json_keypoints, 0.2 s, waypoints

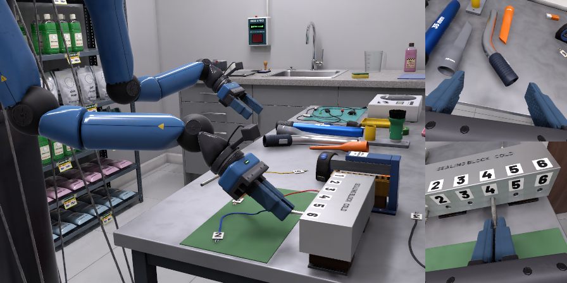R 658 -77 52, 81 -5 -59, -7 -100 0, 7. L 390 535 108, 79 -4 -61, -2 -100 3, 94. Base. Camera 855 -806 382, -40 88 -25, 91 41 -4
{"right": {"points": [561.5, -70.9, 122.6, 659.1, -63.8, 51.9, 657.3, -90.6, 51.9]}, "left": {"points": [294.7, 540.1, 181.2, 388.5, 478.4, 110.2, 391.2, 592.3, 106.3]}, "base": [0.0, 0.0, 0.000]}

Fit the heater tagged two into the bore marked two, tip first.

{"right": {"points": [544.6, -70.4, 122.3, 642.0, -66.8, 51.6, 640.7, -86.7, 51.6]}}
